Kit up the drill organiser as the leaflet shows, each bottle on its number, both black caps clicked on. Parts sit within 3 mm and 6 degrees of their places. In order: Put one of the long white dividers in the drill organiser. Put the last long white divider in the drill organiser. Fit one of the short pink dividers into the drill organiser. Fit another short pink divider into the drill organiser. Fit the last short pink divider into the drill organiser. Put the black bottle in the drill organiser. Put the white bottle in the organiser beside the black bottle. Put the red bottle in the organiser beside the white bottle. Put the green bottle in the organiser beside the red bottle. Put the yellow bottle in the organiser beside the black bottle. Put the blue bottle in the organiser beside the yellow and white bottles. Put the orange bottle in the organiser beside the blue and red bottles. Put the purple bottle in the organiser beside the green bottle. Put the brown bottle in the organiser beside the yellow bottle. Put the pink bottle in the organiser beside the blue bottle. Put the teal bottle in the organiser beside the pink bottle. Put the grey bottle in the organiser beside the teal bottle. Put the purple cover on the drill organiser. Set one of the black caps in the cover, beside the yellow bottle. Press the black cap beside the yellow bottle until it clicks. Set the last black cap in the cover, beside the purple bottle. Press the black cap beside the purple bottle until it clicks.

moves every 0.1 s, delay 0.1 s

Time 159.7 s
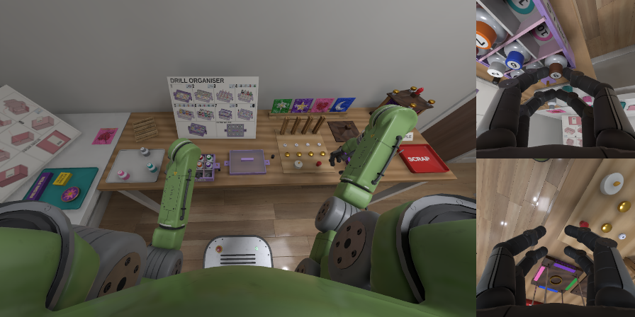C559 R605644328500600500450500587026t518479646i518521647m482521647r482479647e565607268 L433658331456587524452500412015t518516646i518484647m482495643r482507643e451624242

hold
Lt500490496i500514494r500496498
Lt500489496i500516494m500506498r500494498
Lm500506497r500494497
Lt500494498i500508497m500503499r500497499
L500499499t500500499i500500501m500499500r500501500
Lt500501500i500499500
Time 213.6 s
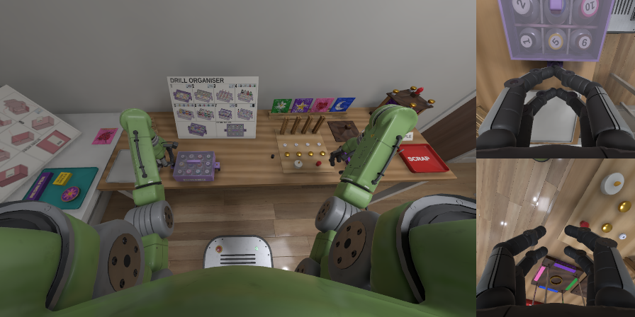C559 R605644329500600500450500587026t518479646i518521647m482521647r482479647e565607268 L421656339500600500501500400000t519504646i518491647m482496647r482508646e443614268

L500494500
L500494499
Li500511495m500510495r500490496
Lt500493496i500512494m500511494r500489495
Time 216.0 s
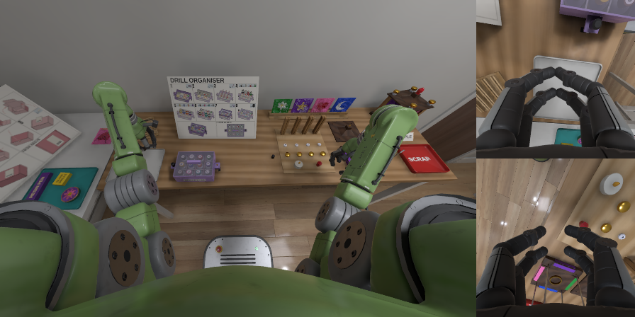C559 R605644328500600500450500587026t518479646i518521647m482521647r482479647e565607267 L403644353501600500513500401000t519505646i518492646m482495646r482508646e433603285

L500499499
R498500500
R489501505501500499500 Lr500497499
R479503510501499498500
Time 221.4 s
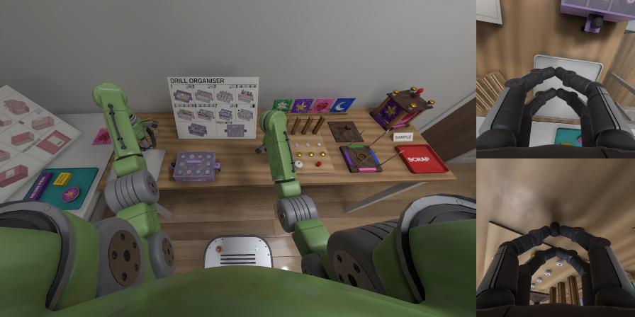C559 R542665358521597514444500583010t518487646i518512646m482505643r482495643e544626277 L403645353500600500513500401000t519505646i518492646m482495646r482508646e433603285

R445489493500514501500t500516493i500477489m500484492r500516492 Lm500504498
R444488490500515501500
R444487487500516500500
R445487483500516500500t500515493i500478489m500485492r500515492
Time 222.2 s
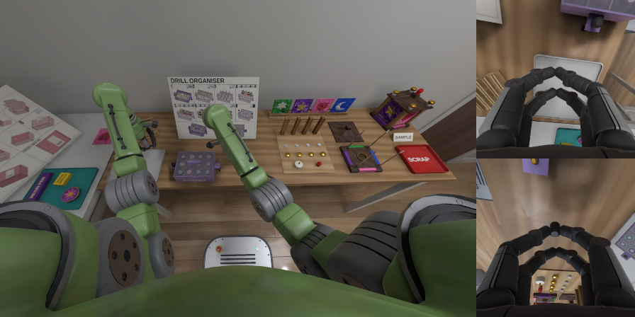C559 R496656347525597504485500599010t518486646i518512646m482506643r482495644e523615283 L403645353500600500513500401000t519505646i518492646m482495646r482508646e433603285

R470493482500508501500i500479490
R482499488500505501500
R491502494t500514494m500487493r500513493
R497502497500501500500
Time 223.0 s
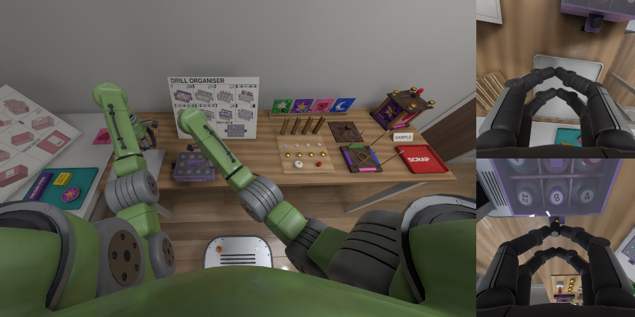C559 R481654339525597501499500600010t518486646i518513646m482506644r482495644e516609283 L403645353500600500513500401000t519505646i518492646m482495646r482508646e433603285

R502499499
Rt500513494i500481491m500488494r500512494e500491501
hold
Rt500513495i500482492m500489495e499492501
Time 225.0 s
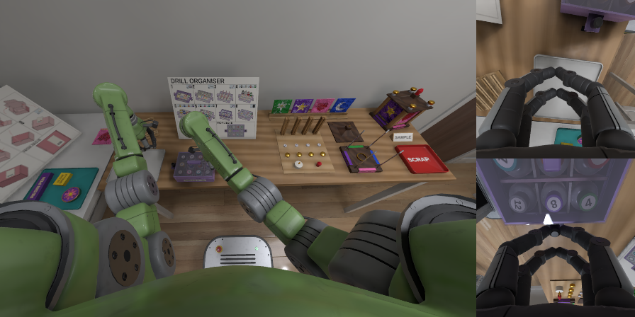C559 R481659340525597500499500600010t518486646i518513647m482506644r482494644e516612283 L403645353500600500513500401000t519505646i518492646m482495646r482509646e433603285

hold
Rt500505498i500493497m500496498r500504498
Rt500501500i500499500m500499500r500501500
Rt500499500i500501500m500501500r500499500
Rt500498500i500501500m500502500r500498500
Rt500498500i500502500m500502500r500498500 Lr500496499
Rt500497500i500503500m500503500r500497500
Rt500497500i500504500m500504500r500496500 Li500503499m500504499
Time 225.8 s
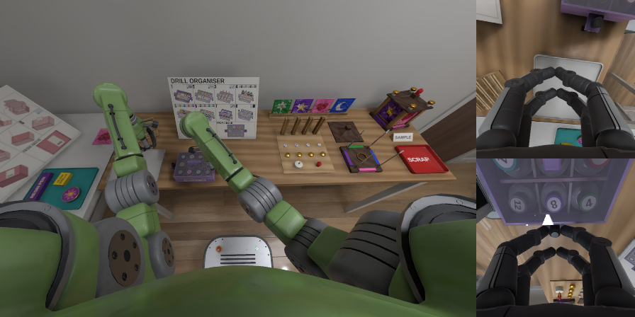C559 R481659340525597500499500600015t518484647i518515647m482508644r482492644e516613283 L403645353500600500513500401000t519505646i518492646m482495646r482508646e433603285

Rt500498500m500507501r500493501
Rm500507502r500493502
Rm500506502r500493502 Lt500498498
Rm500504501
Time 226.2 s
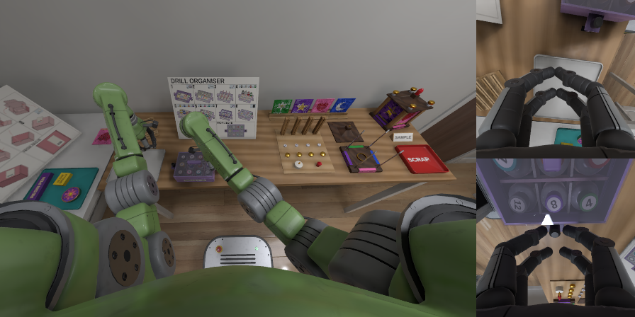C559 R481659340525597500499500600021t518481647i518518647m482514645r482486645e516613283 L403645353500600500513500401000t519505646i518492646m482495646r482508646e433603285

hold
R501496499m500502500 Lt500498499
R501491499r500499500
R501488498
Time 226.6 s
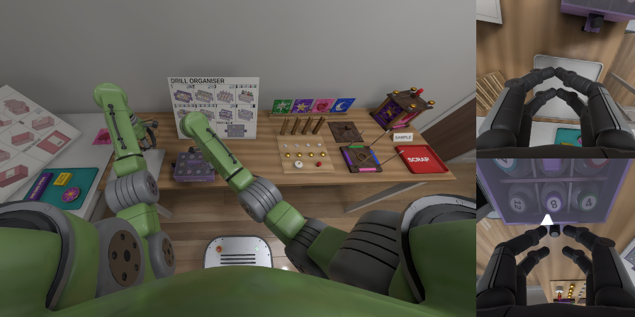C559 R481659340525597500499500600022t518481647i518519647m482518646r482482646e516612283 L403645353500600500513500401000t519505645i518492646m482495646r482508646e433603285

R501488498
R501491499
hold
Lt500497499
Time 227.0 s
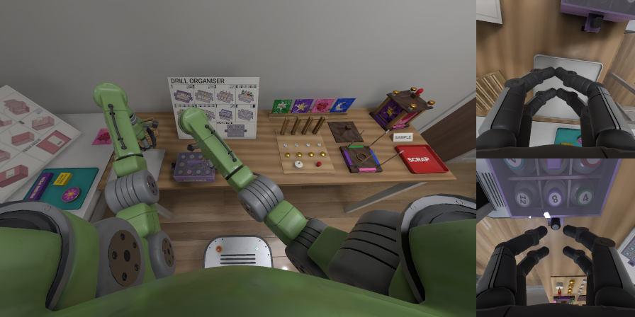C559 R481654340525597500498500600022t518481647i518519647m482519646r482481647e516609283 L403645353500600500513500401000t519505646i518492646m482495646r482508646e433603285

R501499499
Li500504498
Rt500505500i500494500m500496500r500505500
hold
Rt500505500m500496500r500505500
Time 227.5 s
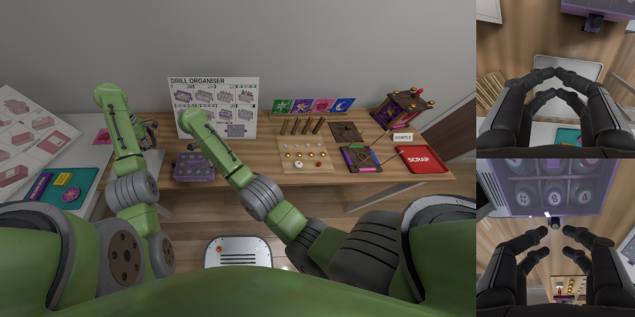C559 R481654340525597500499500600017t518483647i518516647m482517646r482483647e516609283 L403645353500600500513500401000t519505646i518492646m482495646r482508646e433603285

Rt500505500i500494500m500496500r500505500
Rt500505500i500494500m500496500r500505500 Li500503499
Rt500505500i500494500m500496500r500505500 Lm500503498r500497499
Rt500505500i500494499m500496500r500505500
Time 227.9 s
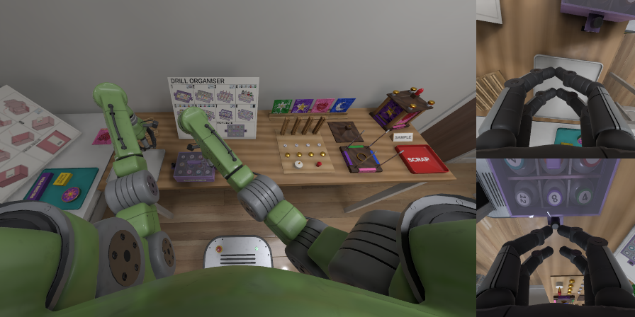C559 R481654340525597500499500600004t518490647i518510647m482513646r482489647e516609283 L403645353500600500513500401000t519505646i518492646m482495646r482508646e433603285

Rt500505500m500496500r500505500
Rt500504500i500497500m500496500r500505500
Rm500495500 Lt500498499
R501500499m500495500
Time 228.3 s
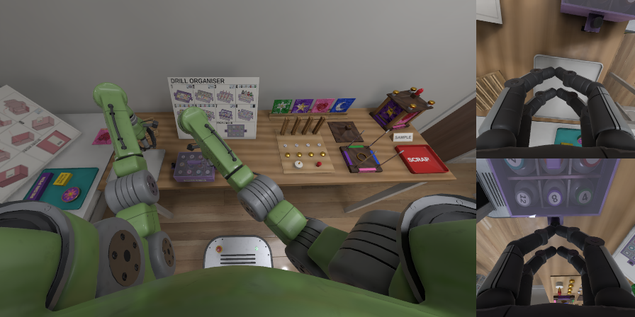C559 R481654340525597500499500600000t518494647i518507647m482509647r482494647e516609283 L403645353500600500513500401000t519505646i518492646m482495646r482508646e433603285

Rt500504498i500494497m500496498r500505498
R501501499t500506498i500492497m500495498r500507497 Lm500504499
hold
R502503498m500495498
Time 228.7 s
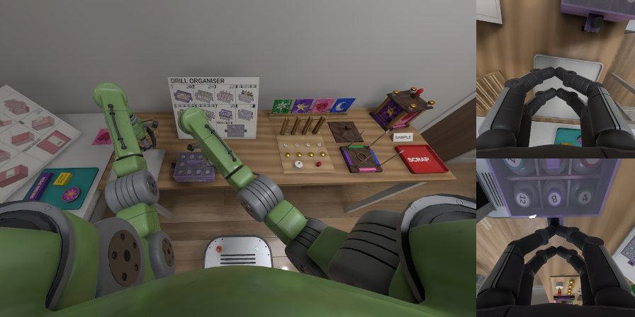C559 R481655340525597501499500600000t518494647i518507647m482507647r482495647e516609283 L403645353500600500513500401000t519505646i518492646m482495646r482508646e433603285

R502505498t500507497i500489495m500492496r500510496
R502507498
R503510498
R503512497
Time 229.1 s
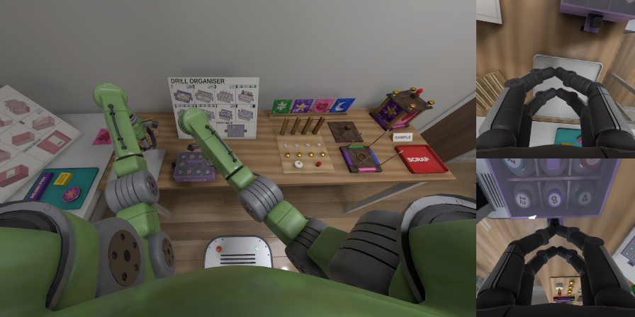C559 R480655340524597501499499600000t518495647i518507647m482508646r482496647e516610283 L403645353500600500513500401000t519505646i518492646m482495646r482508646e433604285

R503514497
R503515497
hold
hold
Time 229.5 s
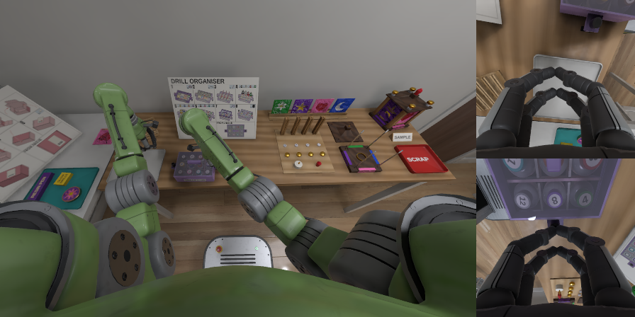C559 R480656341523597502499499600000t517495647i518508647m482508646r482496647e516611284 L403645354500600500513500401000t519505646i518492646m482495646r482508646e433604286

R504509498
R503504498
R503499499
R502496499
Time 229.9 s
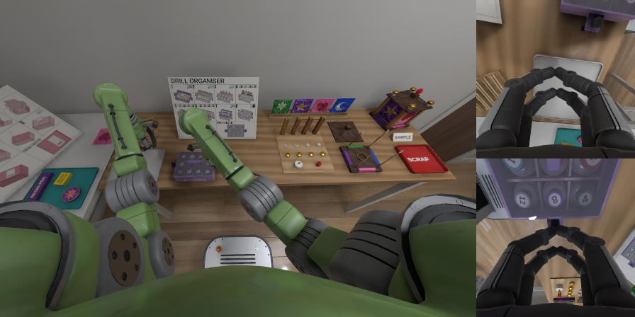C559 R480655340523597501499500600000t518495647i518508647m482508646r482496647e516610283 L403645353500600500513500401000t519505646i518492646m482495646r482508646e433603285

R502495499
hold
Rt500508496i500488495m500490496r500510495 Li500504499
Rt500509496i500487494m500489495r500511494 Lt500497499
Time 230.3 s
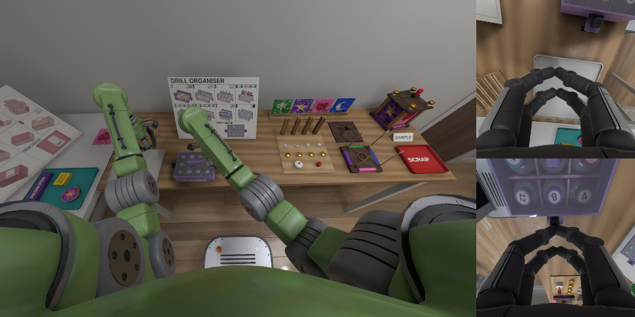C559 R481654340525597500499500600000t518495647i518506647m482508646r482496647e516609283 L403645353500600500513500401000t519505646i518492646m482495646r482508646e433603285

Ri500486494m500488495r500512494
Rt500511495i500484493m500486494r500514493
Ri500483492m500485493r500515493
R501499498t500511494r500515492 Lt500498499
R501494498t500503497i500492495m500493496r500506496 Lt500504500i500498500m500497500r500502500
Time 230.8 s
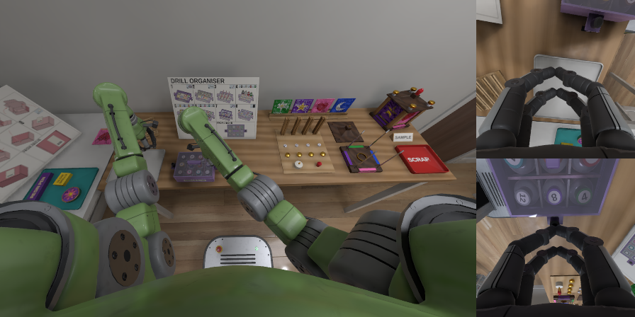C559 R481654340525597500499500600000t518495647i518506647m482507646r482496647e516609283 L403645353500600500513500401000t519505646i518492646m482495646r482508646e433603285

R501488499t500487499i500510498m500510499r500488499 Lt500517501i500486501m500484501r500514501
R501480499t500480500i500524500m500523500r500474500 Lt500522501i500477501m500474501r500522501
R501473499t500478500i500526501m500524501r500473501 Lt500522500i500478500m500476500r500521500
R501467499t500484500i500519501m500517501r500481501 Li500487500r500513500
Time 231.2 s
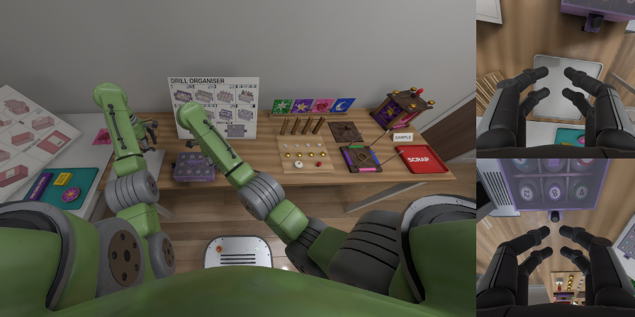C559 R481648340524597501499500600022t518481646i518519646m482520646r482482646e516605283 L403645353500600500513500401030t519523647i518477647m482478647r482523647e433603285

R501464499i500508500 Lt500505500m500494500
R501467499m500502500 Lt500501500m500498500
R501474499
R501485499t500500501i500499500m500499500r500501500 Lr500499500
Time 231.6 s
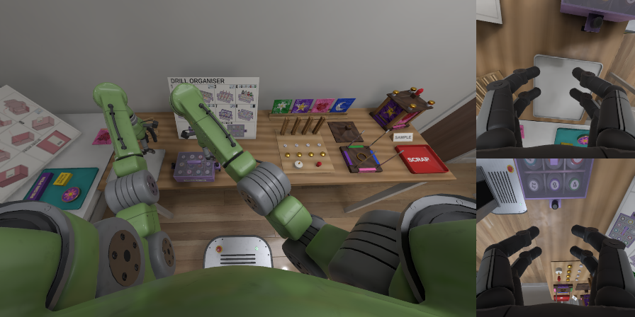C559 R481634340524597501498500600046t518469646i518531647m482531647r482469647e516591283 L403645353500600500513500401046t519531647i518469647m482468647r482531647e433603285

Rr500501500 Lt500499500i500500499m500501500
Rt500501500
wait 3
L502499499
L503498498
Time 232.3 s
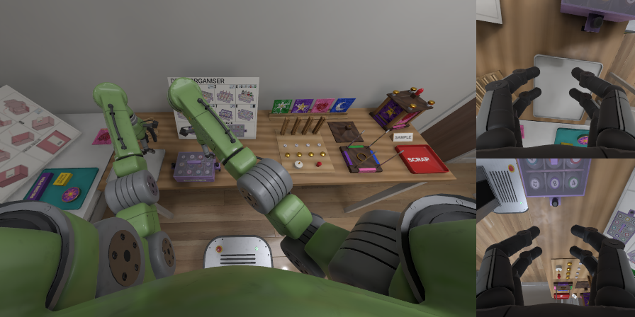C559 R481632340525597500499500600045t518470646i518530647m482530647r482469647e516588283 L403645353500600500513500401045t519530647i518469646m482469647r482531647e433603285

hold
hold
hold
hold
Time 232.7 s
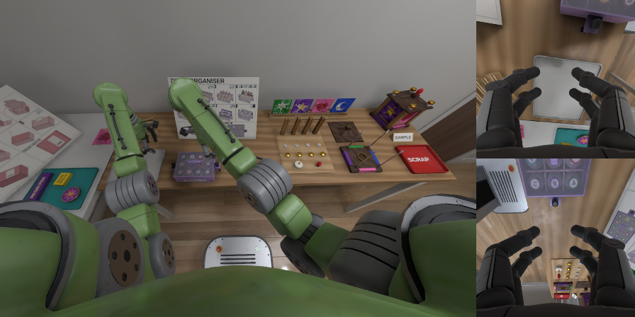C559 R481632340525597500499500600045t518470646i518530647m482530647r482469647e516588283 L403645353500600500513500401045t519530647i518469646m482469647r482531647e433603284

hold
hold
hold
hold
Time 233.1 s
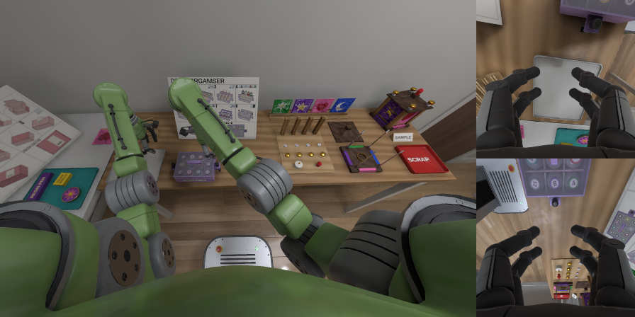C559 R481632340525597500499500600045t518470646i518530647m482530647r482469647e516588283 L403645353500600500513500401045t519530647i518469646m482469647r482531647e433603284

hold
hold
hold
hold
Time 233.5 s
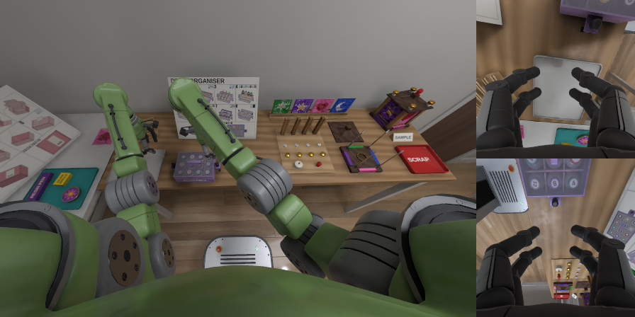C559 R481632340525597500499500600045t518470646i518530647m482530647r482469647e516588283 L403645353500600500513500401045t519530647i518469646m482469647r482531647e433603284

done
